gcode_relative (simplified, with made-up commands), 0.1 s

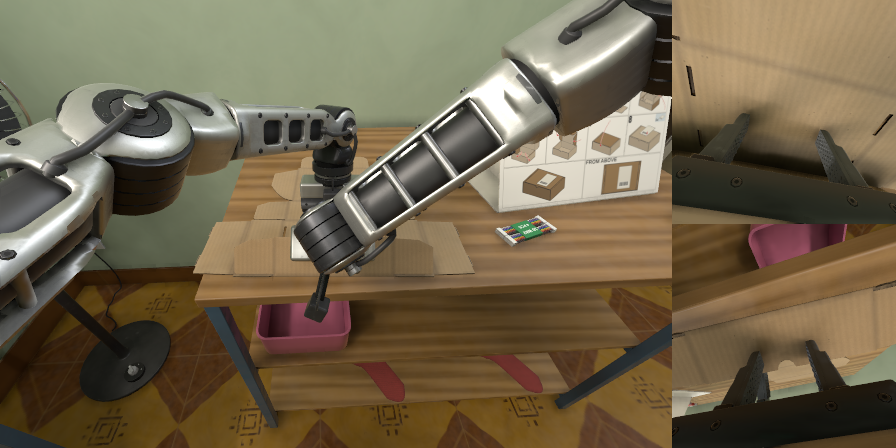R 464 4 49, 64 0 -77, 0 100 0, 51. L 523 5 16, -20 0 -98, 0 -100 0, 80. Base. Head 0 42. Camera 121 0 411, 74 0 -67, 0 -100 0

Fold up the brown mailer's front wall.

T1 G91 G1 X-14.3 Y-0.9 Z12.5 A2.2 B0.9 C-1.0 S51.6
T2 G91 G1 X0.0 Y0.0 Z0.0 A0.0 B0.0 C0.0 S79.7
